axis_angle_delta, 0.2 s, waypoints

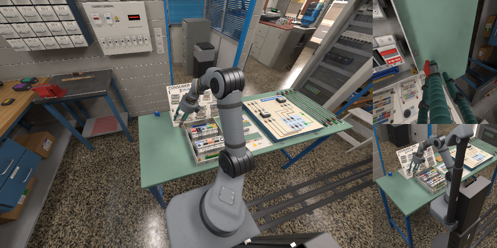R 597 12 121, 19 33 -92, -52 83 19, 44. Base. Camera 16 145 735, 65 -21 -73, -30 -95 0

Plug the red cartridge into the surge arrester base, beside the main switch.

position: -1.7 -2.4 3.0; rotation: 0.02 0.07 1.00 7.9; gripper: 3.1
